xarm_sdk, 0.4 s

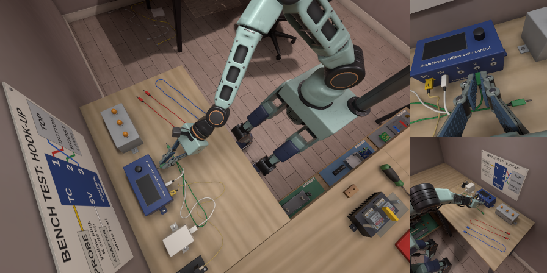R 675 -90 59, 73 -1 -68, -1 -100 0, 10. Camera 682 101 744, -26 -28 -93, -84 54 7
arm.set_servo_cartesian([675.0, -90.1, 59.4, 179.6, -47.2, -0.6])
arm.set_gripper_position(61)

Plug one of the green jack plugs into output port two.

arm.set_servo_cartesian([683.4, -90.0, 59.4, 179.6, -47.3, -0.5])
arm.set_gripper_position(0)
